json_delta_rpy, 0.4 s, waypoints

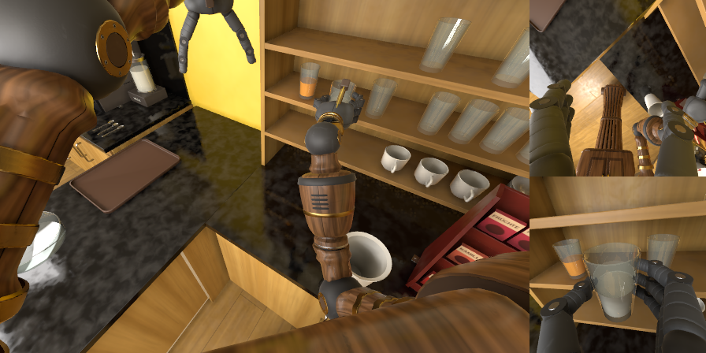R 673 -352 471, 81 -58 -11, -58 -81 -1, 52, tips 0 -39 145, 23 32 147, 0 30 147, -23 29 147. L 667 -22 613, 0 0 -100, 0 -100 0, 126, tips 0 76 145, 23 -74 147, 0 -74 147, -23 -74 147. Camera 129 -16 795, 67 -14 -73, -20 -98 0

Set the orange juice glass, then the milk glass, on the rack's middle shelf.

{"right": {"position": {"x": 18.1, "y": -11.3, "z": 1.3}, "rotation": {"roll": 0.0, "pitch": 0.0, "yaw": -0.1}, "grip": 0.29, "thumb": {"thumb_x": 0.0, "thumb_y": 18.3, "thumb_z": -3.1}, "index": {"index_x": 0.0, "index_y": -9.9, "index_z": -1.4}, "middle": {"middle_x": 0.0, "middle_y": -10.8, "middle_z": -2.1}, "ring": {"ring_x": 0.0, "ring_y": -10.8, "ring_z": -2.2}}, "left": {"position": {"x": -0.3, "y": -0.2, "z": -0.1}}}
